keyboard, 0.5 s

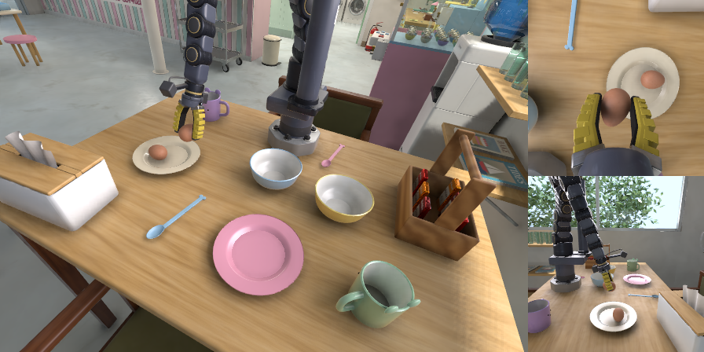R -165 341 553, -18 94 -28, -88 -3 47, 39. Camera 450, 5 66 75, 100 -8 0

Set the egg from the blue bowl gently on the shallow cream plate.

> a35 f20 w26 k3 e14 j4 x5
